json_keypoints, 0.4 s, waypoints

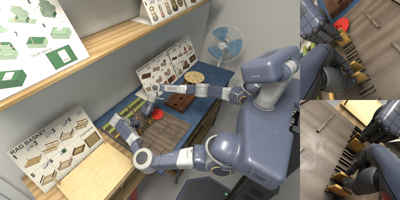R 602 -11 64, 0 0 -100, 0 100 0, 0, tips 15 38 125, 16 54 126, 6 44 69, -10 40 62, -21 39 56. L 603 128 66, 0 0 -100, 0 100 0, 0, tips 15 -39 125, 16 -56 126, 7 -44 69, -10 -41 62, -21 -40 55. Base. Camera 82 615 990, 46 -58 -67, -79 -61 -2
{"right": {"points": [602.5, -11.1, 184.5, 601.8, -21.5, 64.5, 601.9, -1.5, 64.5], "thumb": [15.3, 37.6, 124.5], "index": [16.2, 53.6, 126.1], "middle": [6.3, 44.0, 69.2], "ring": [-9.8, 40.1, 61.8], "little": [-21.0, 39.5, 56.0]}, "left": {"points": [602.6, 128.5, 185.5, 602.6, 138.3, 65.5, 602.6, 118.3, 65.6], "thumb": [14.8, -39.4, 124.9], "index": [16.3, -55.6, 125.7], "middle": [6.7, -44.1, 69.1], "ring": [-9.9, -40.6, 61.9], "little": [-21.0, -39.8, 55.5]}, "base": [0.0, 0.0, 0.000]}

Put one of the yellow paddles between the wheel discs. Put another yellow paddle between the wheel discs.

{"right": {"points": [602.8, -11.2, 201.5, 602.1, -21.6, 81.6, 602.2, -1.6, 81.5], "thumb": [16.0, 44.3, 122.7], "index": [17.3, 47.0, 124.1], "middle": [6.3, 44.0, 68.8], "ring": [-9.8, 40.6, 61.2], "little": [-20.7, 39.9, 55.6]}, "left": {"points": [602.9, 127.8, 204.4, 602.8, 137.7, 84.4, 602.8, 117.4, 84.4], "thumb": [15.1, -44.6, 123.5], "index": [16.5, -51.0, 124.2], "middle": [6.6, -44.0, 69.0], "ring": [-10.0, -40.6, 61.9], "little": [-20.5, -39.7, 55.2]}, "base": [0.0, -0.2, 0.000]}
